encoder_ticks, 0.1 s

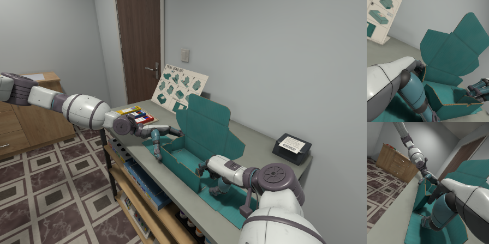R joints 56 39 -34 87 104 -69 -66, 710 -140 42, 3 41 -91, 9 91 42, 28, tips 21 26 153, 21 94 155, 8 54 92. L joints 72 52 -80 98 79 -2 56, 743 80 40, 5 -90 -44, -100 -3 -5, 119, tips 19 22 147, 31 -138 147, 7 -137 152. Torso joints 499. Base. Camera 346 -378 509, 61 63 -48, 74 -67 5
2686,2487,1656,3033,3233,1258,1293,28,21,26,153,21,94,155,8,54,92,2870,2642,1142,3158,2951,2026,2681,119,19,22,147,31,-138,147,7,-137,152,499,0,0,2048

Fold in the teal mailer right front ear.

2685,2484,1657,3031,3236,1260,1286,30,22,26,153,21,98,155,8,54,93,2874,2641,1137,3156,2955,2023,2682,119,18,9,151,30,-130,149,6,-124,154,499,0,0,2048
